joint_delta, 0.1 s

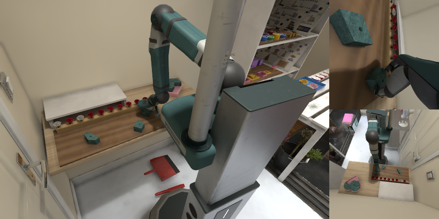R joints -18 63 125 -56 -46, 494 124 44, 41 -32 -85, 61 79 0, 30, tips 15 15 124, 15 76 125, 7 43 71. Torso joints 833. Base. Camera -331 417 734, 70 -36 -61, -41 -91 6

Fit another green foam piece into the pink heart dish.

R493523507432434497t500502500i500498500m500500501
